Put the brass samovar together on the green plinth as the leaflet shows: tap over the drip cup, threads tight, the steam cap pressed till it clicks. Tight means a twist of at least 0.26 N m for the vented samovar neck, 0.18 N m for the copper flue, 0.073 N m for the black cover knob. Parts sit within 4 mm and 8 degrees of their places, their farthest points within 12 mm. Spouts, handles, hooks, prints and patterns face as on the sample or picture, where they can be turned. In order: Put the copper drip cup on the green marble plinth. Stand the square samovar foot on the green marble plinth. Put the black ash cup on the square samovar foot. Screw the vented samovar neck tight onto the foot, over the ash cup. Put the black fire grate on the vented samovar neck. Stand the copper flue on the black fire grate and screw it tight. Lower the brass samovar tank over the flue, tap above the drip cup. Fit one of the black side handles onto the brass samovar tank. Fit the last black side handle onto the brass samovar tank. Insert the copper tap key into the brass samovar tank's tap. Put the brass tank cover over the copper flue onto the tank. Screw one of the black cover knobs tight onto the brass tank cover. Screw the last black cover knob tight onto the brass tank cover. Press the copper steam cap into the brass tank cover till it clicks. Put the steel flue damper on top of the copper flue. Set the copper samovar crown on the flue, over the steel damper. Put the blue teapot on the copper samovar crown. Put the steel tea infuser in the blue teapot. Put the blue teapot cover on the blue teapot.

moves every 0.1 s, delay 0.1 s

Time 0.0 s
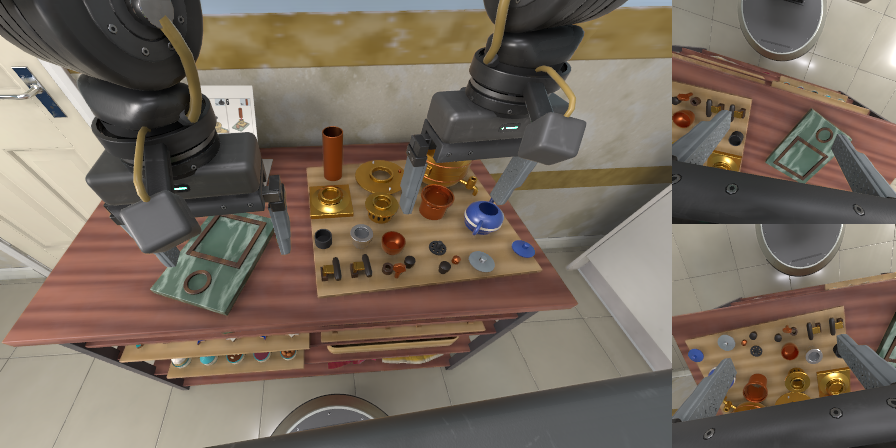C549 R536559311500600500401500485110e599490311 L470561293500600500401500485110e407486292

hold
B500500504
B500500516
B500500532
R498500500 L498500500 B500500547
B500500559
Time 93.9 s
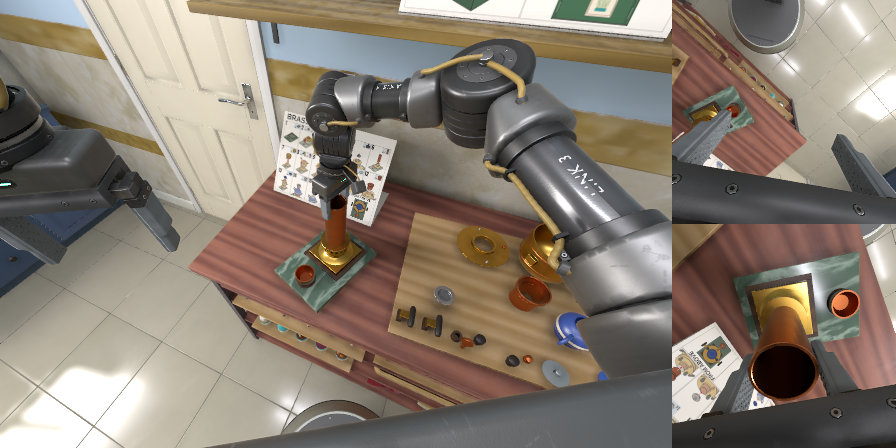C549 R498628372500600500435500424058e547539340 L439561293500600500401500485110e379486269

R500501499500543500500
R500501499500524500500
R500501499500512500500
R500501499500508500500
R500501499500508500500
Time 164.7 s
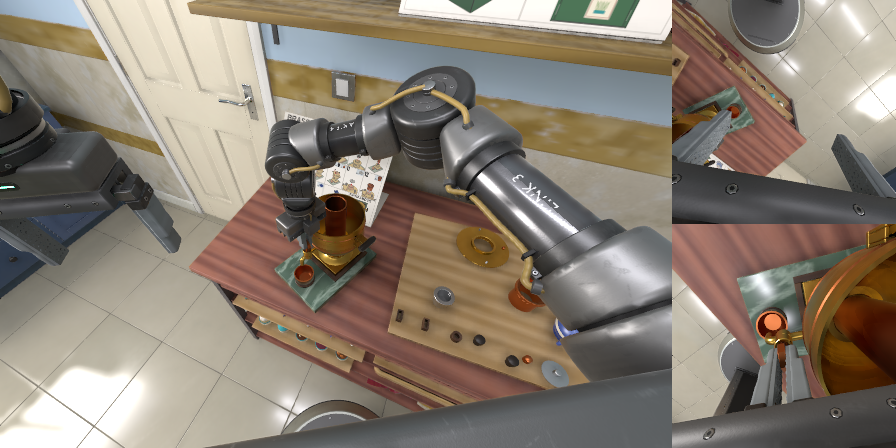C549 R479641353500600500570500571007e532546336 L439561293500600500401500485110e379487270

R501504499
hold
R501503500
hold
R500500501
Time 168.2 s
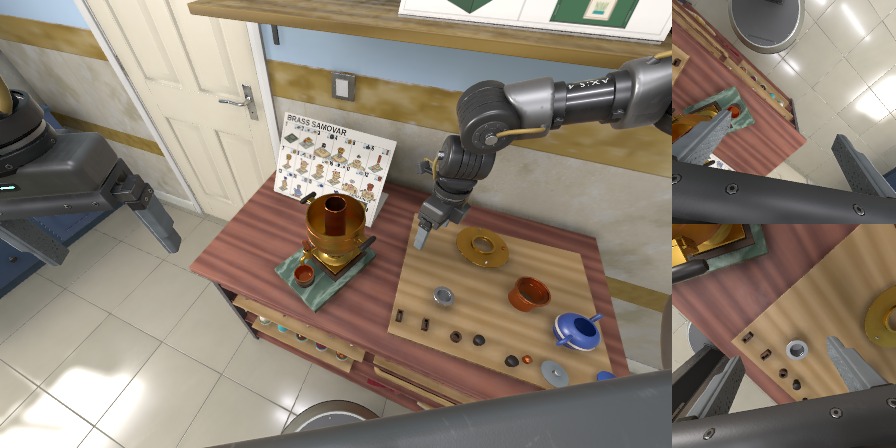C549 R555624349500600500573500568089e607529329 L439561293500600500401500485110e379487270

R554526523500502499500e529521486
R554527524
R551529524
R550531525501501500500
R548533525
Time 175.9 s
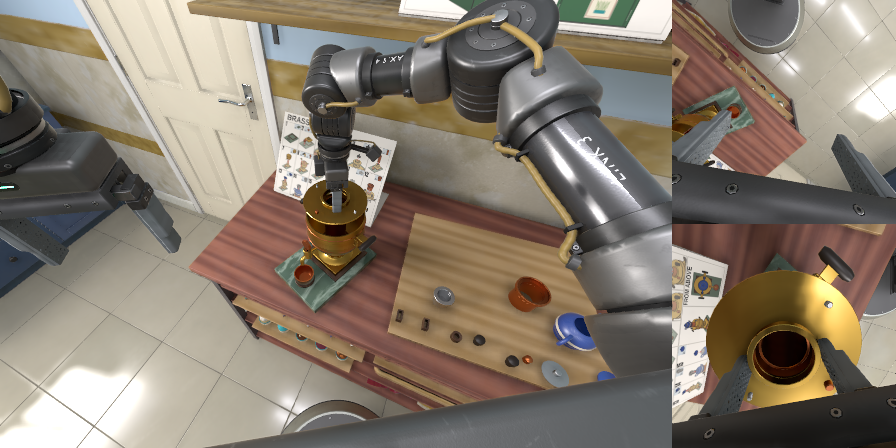C549 R498618372501600500511500401073e545528337 L439561293500600500401500485110e379487270

R500505500
R500505500
R500505499
R500506499
R500505499
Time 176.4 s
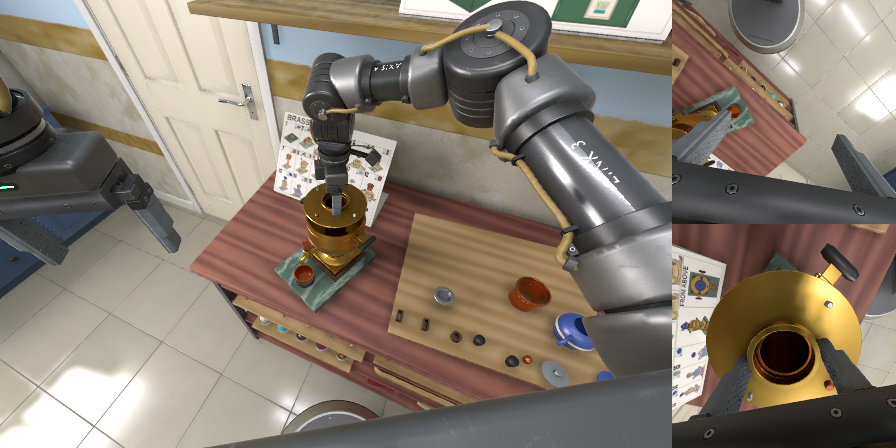C549 R498621372501600500511500401073e545530338 L439561293500600500401500485110e379487270

R500505500
R500505500
R500505500
R500505500
R500505499
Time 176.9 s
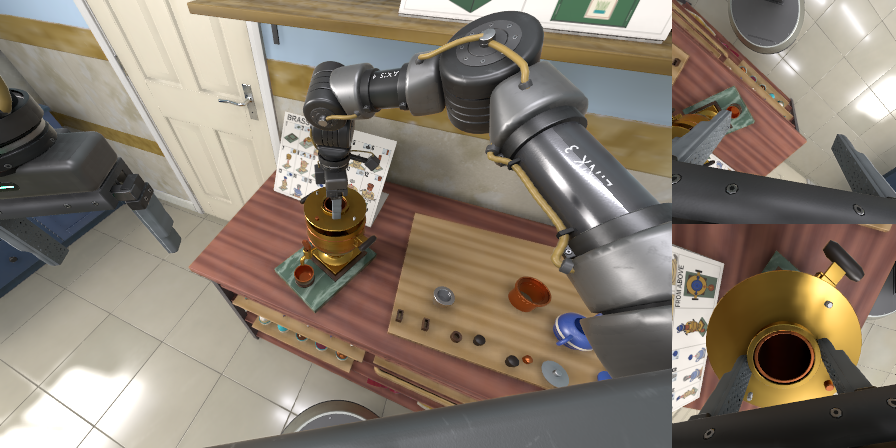C549 R498624372501600500511500401073e545533338 L439561293500600500401500485110e379487270

R500505499
R500505499
R500505500
R500505500
R500505500
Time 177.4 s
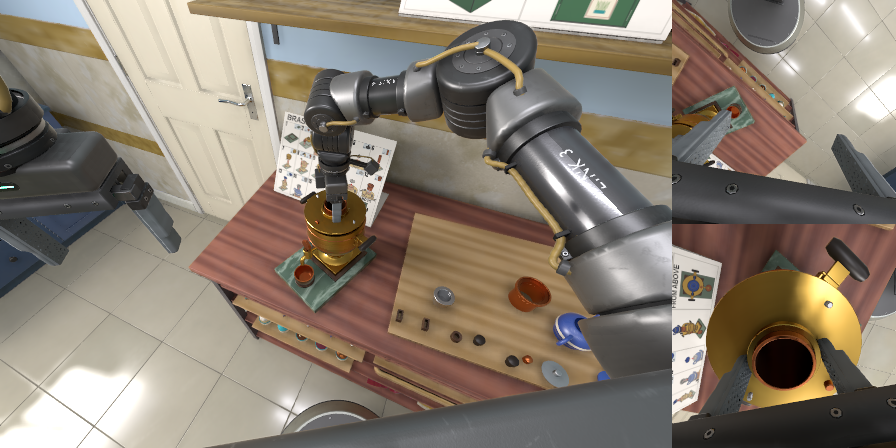C549 R498627372501600500511500401073e545535339 L439561293500600500401500485110e379487270

R500505499
R500505499
R500505499
R500505499
R500504499
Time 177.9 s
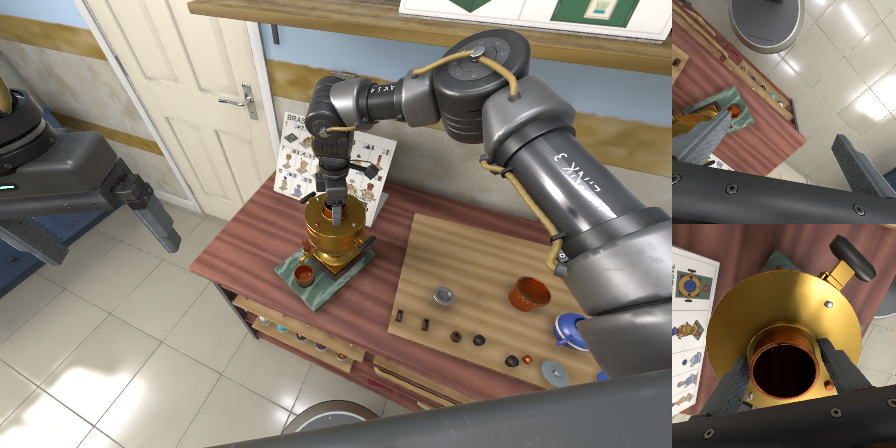C549 R498630372501600500511500401073e545537339 L439561293500600500401500485110e379487270

R500503499500500500500
R500499500
hold
hold
hold
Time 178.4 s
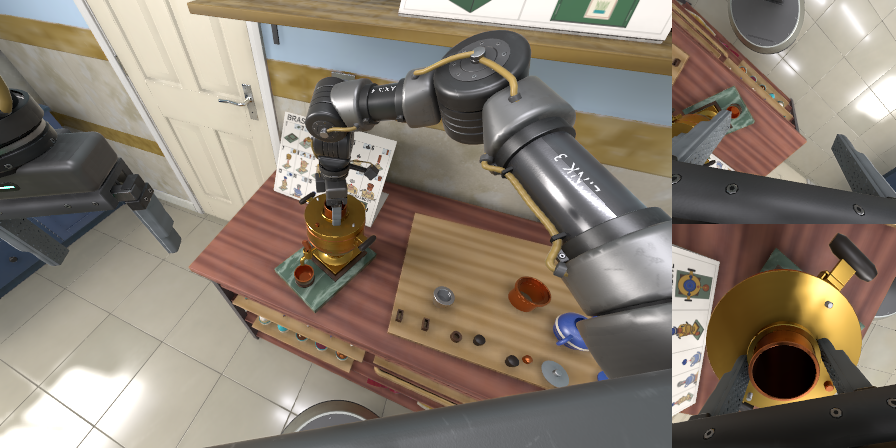C549 R498630372500600500511500401073e545537339 L439561293500600500401500485110e379487270

hold
hold
R500500500500500500513
hold
R500499500
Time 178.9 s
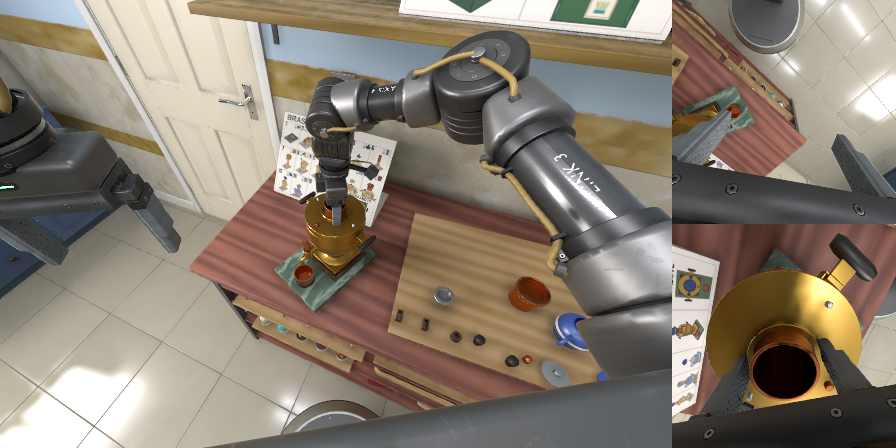C549 R498630372500600500511500401078e545537339 L439561293500600500401500485110e379487270

hold
R500497499500499500500
R501486499500497500500
R503473498500493500490
R509462495500487500500
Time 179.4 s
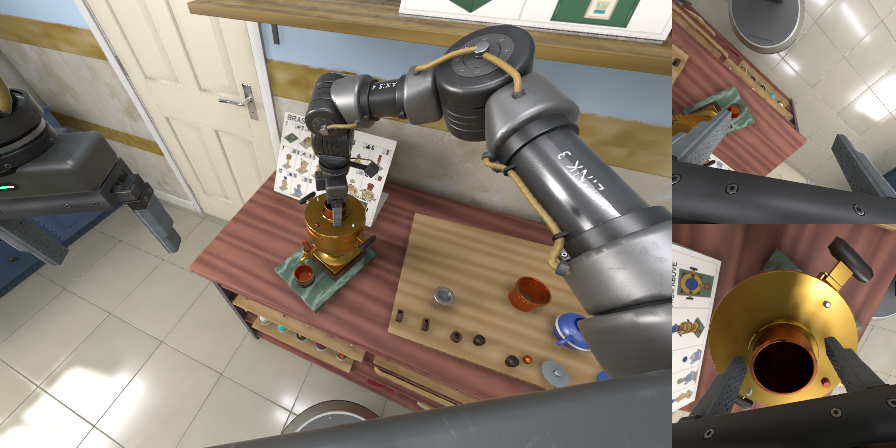C549 R498628372500600500513500401086e545536339 L439561293500600500401500485110e379487270

R517459489500482500460
R528465482500480500465
R537476477500479500500
R543489473499479500500e549479495
R545498471499479500500
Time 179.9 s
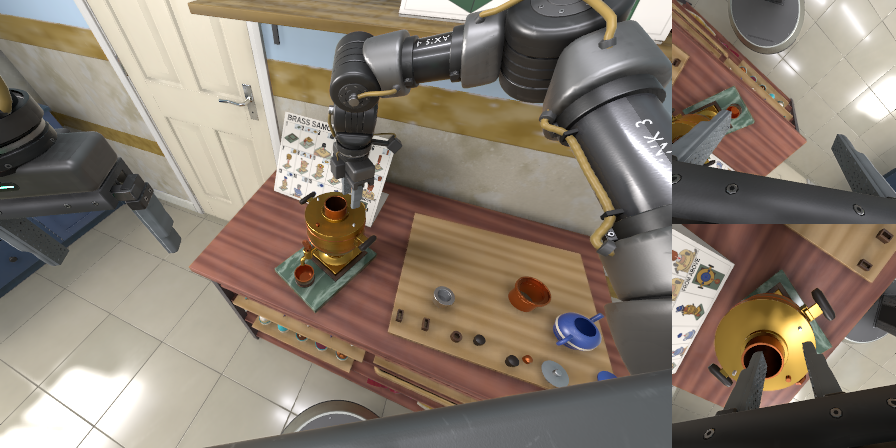C549 R508612366500600501539501408041e559522338 L439561293500600500401500485110e379487270

R546505470499479500500
R545509470499479500500
R544513470500479500500
R544516470500479500500
R544519469500479500500
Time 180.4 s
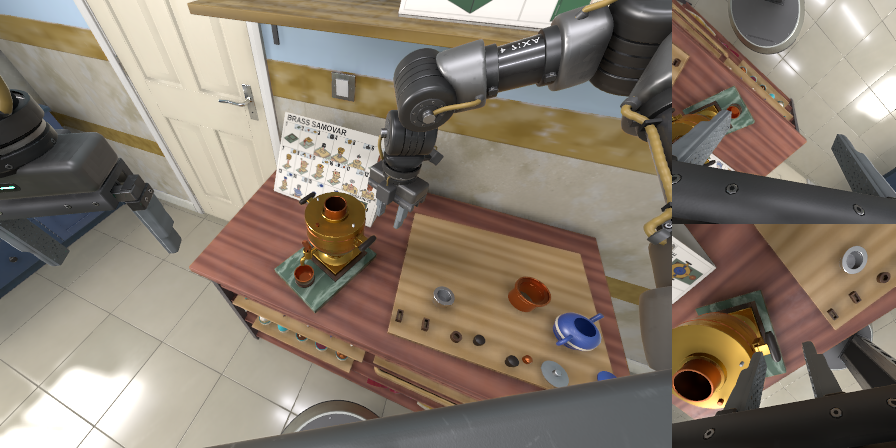C549 R531615351500600501571501430041e582519335 L439561293500600500401500485110e379487270

R543520470499479500500e539507489
R543522469499479499500
R542522470499479499500
R541523470500480500500e543526487
R540525470500479500500e543531486
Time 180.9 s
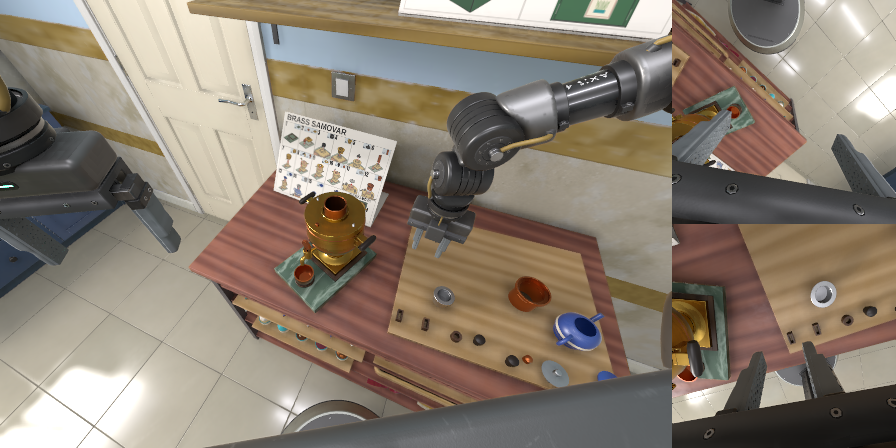C549 R552625337500600500591500459041e601523330 L439561293500600500401500485110e379487270

R540526470500479500500
R539526470500479500500e539530480
R538526470500479500500e542534475
R537527470500479500500
R536527471500479499500
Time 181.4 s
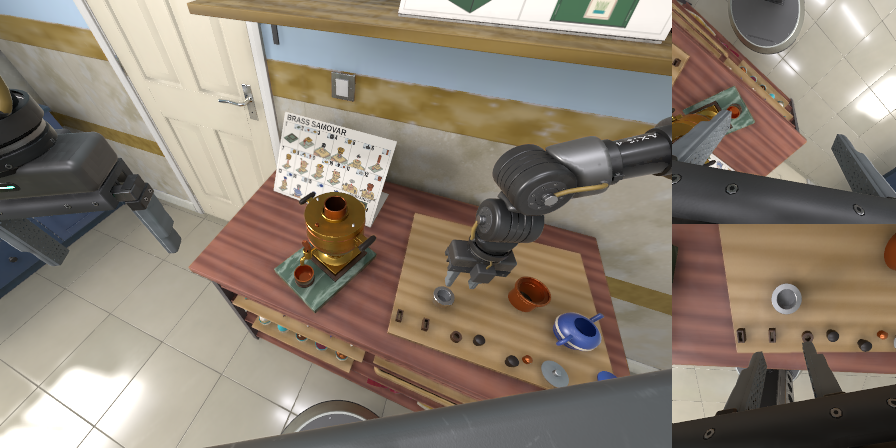C549 R569636324500600500599500489041e622538321 L439561293500600500401500485110e379487270

R535528471500479500500e534530469
R534528471500479500500e534531463 Le500499500
R533529471500479500500
R531529471500479500500
R531528472500479500500e527522456
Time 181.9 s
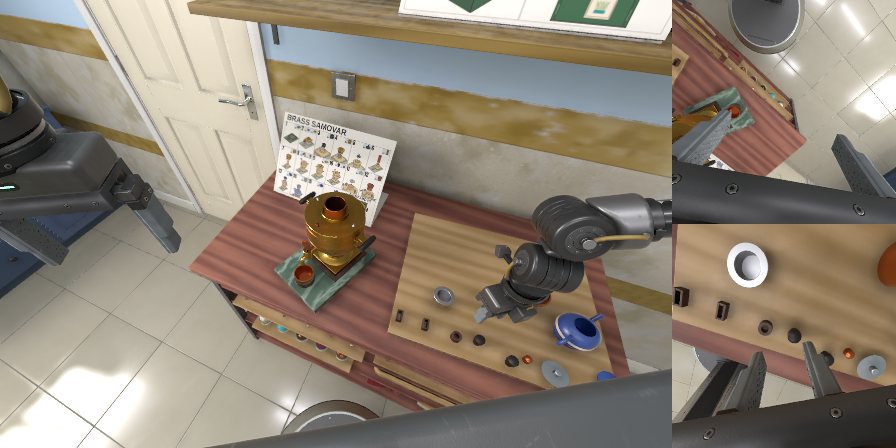C549 R587651309500600500596500527041e639552305 L439561293500600500401500485110e379487270

R531528472500479500500
R530528474500479500500
R529527477500480500500
R527526480500481500500
R521519485500486500500
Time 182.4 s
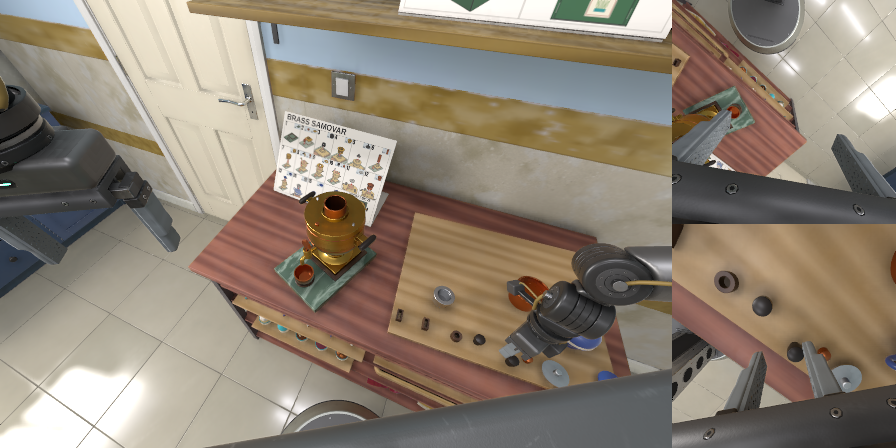C549 R601664297500600500582500557041e650559286 L439561293500600500401500485110e379487270

R513512490500491500500
R506505495500495500500
hold
R500500500
hold
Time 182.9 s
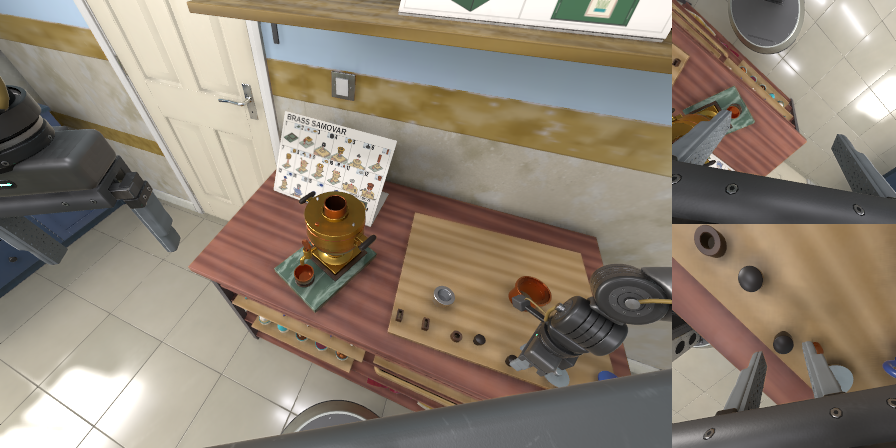C549 R607669293500600500574500567041e653560278 L439561293500600500401500485110e379487270

hold
R499509501500501500500
R498518501
R499521501
R499517500
R500510500501500500500
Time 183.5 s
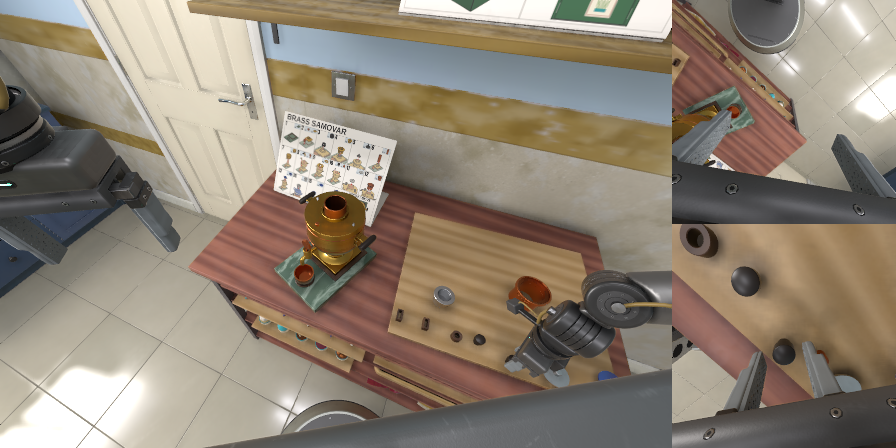C549 R606675294500600500575500566041e652562282 L439561293500600500401500485110e379487269

hold
R500500500
R500500500500500500472
hold
hold
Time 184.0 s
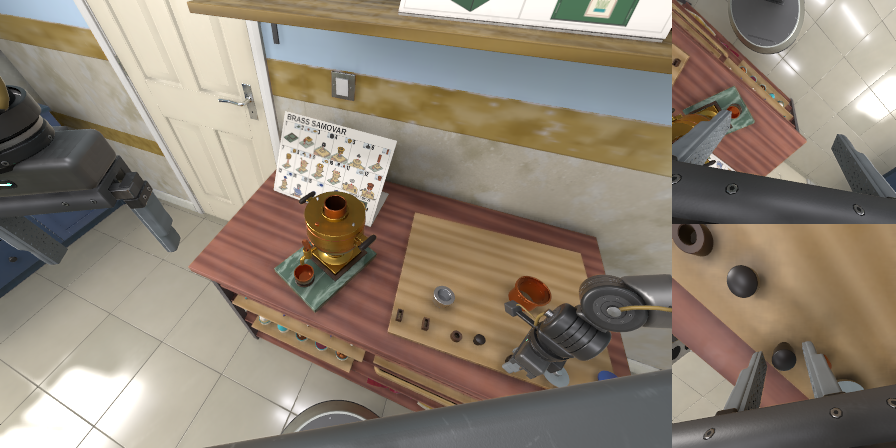C549 R606677294500600500575500566041e651564283 L439561293500600500401500485110e379487270

hold
hold
hold
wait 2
R498492501500499500500
R496483504500497500500
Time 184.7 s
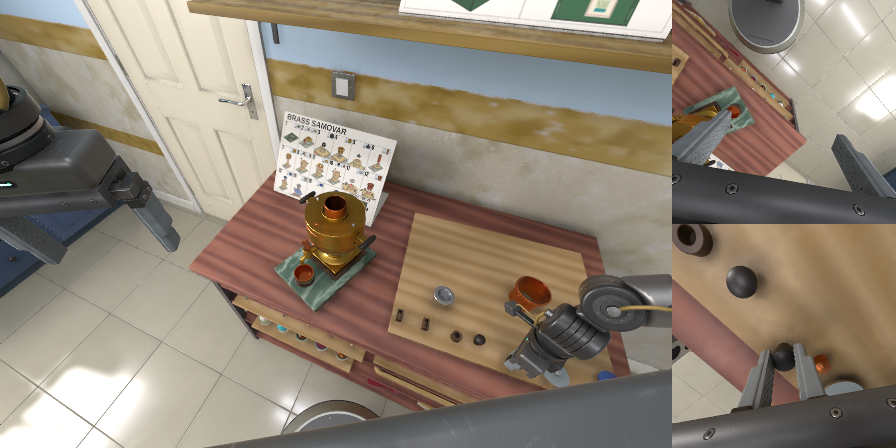C549 R606677294500600500575500566023e651564283 L439561293500600500401500485110e379487270

R489472512500492500500
R482465519500489500500
R475459526500487500500
R471457529500486500500
R468458530499486499500
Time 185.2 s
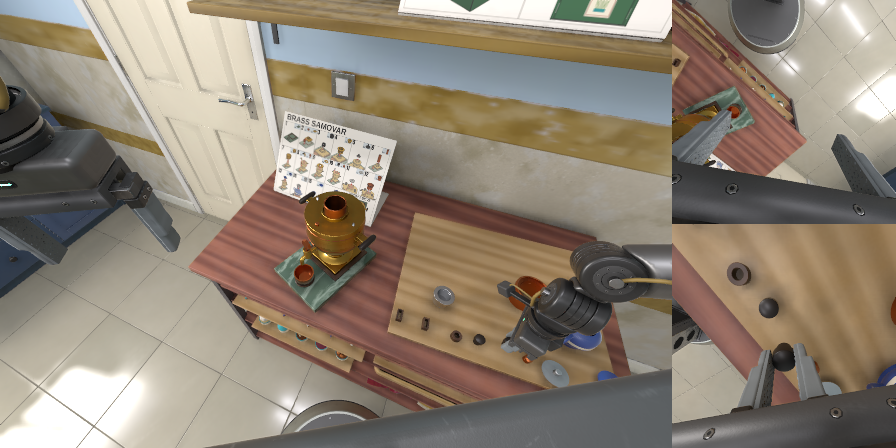C549 R599661301499600501564500577023e650560286 L439561293500600500401500485110e379487270

R466459530499486499500
R465460531500486500500
R464462531500486500500e471477543
R463463530500486500500e467470542
R461464531500487500500e461464542
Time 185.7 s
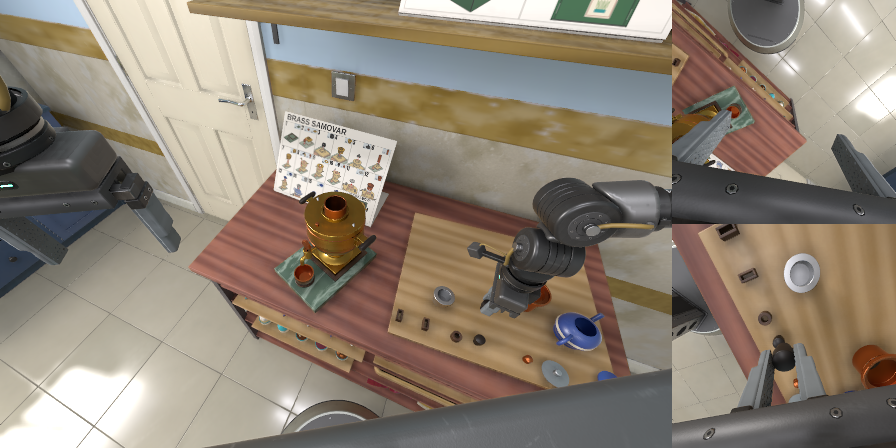C549 R584644314500600501547500588023e639553305 L439561293500600500401500485110e379487270

R460466531500487500500e461461537
R459468531500487500500e458465533
R458470531500486500500
R456472530500486500500e457470526
R455474531500486500500e454468523
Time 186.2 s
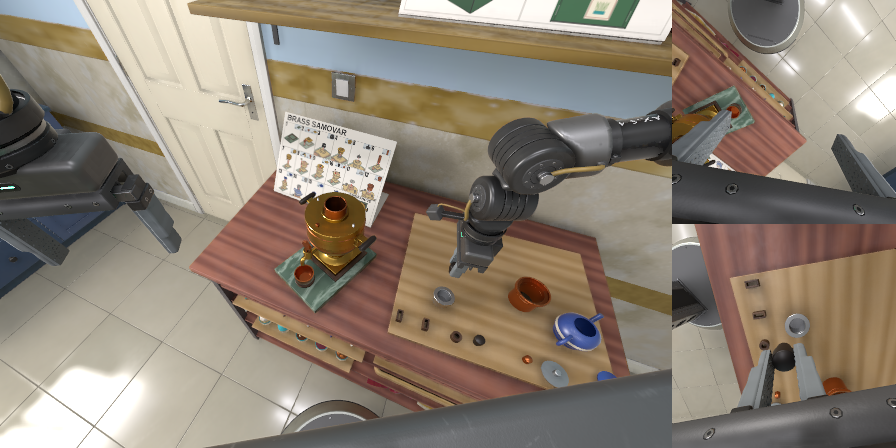C549 R563627330500600500524500597023e620536322 L439561293500600500401500485110e379487270

R454476531500487500500e453470520
R452479531500487500500
R450482531500486501500
R449487531500486501500
R449491530500486501500
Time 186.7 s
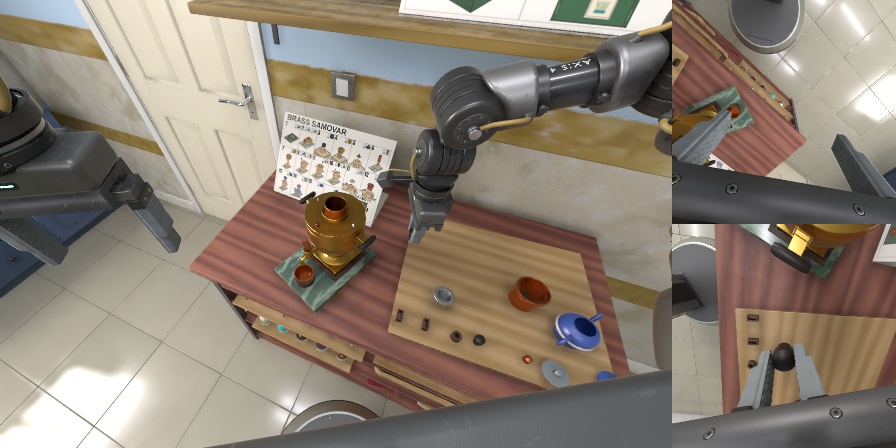C549 R542617343500600500504500600023e597524332 L439561293500600500401500485110e379487270

R447498529501486500500
R448504528501486500500
R453511525501487500500
R461514521500488500500
R473514514500491500500
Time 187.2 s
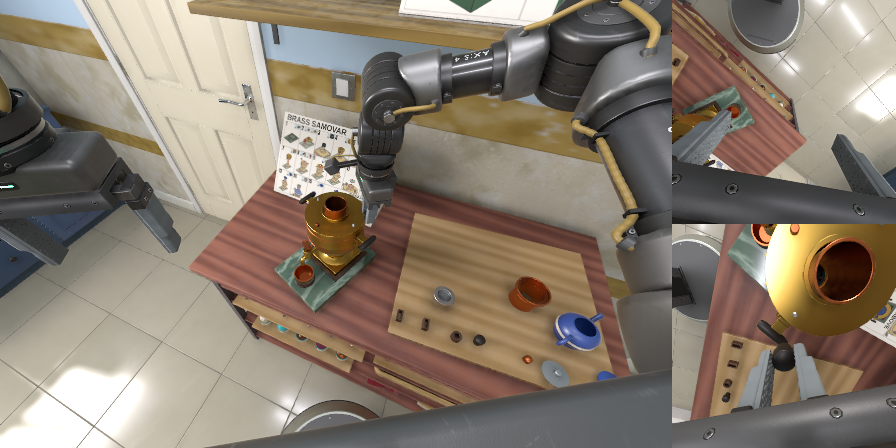C549 R516617358500600500479500598023e572525338 L439561293500600500401500485110e380487270

R484511508501494501500
R494506503
hold
hold
hold
